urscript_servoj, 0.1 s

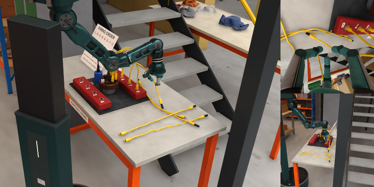R joints 40 37 74 -17 -108 -80, 499 -321 1035, 41 16 -90, 72 55 43, 29, tips 0 -23 152, 20 11 152, -20 11 152. Torso joints 827. Base. Camera -1161 -924 1952, 80 34 -50, 42 -91 6
servoj([0.7046, 0.6505, 1.2862, -0.2909, -1.8811, -1.3920])
rq_move(205)
set_thumb([0.000, -0.023, 0.152])
set_index([0.020, 0.011, 0.152])
set_middle([-0.020, 0.011, 0.152])
set_torso([0.827])
set_base([0.000, 0.000, 0.0000])

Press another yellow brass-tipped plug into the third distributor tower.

servoj([0.7558, 0.5884, 1.3516, -0.3401, -1.8782, -1.6262])
set_thumb([0.000, -0.022, 0.152])
set_base([0.000, 0.000, -0.0001])
